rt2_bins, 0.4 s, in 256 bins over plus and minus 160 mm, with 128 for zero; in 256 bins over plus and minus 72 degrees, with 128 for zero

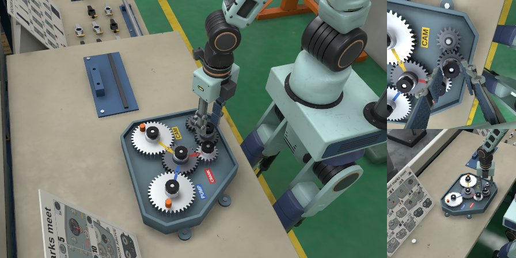R 298 -32 101, 0 -1 -100, -91 -42 0, 40. Base. Camera 605 551 828, -27 -60 -75, -94 34 7

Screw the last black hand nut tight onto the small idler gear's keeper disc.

0 128 128 128 128 128 128 221 128 128 128
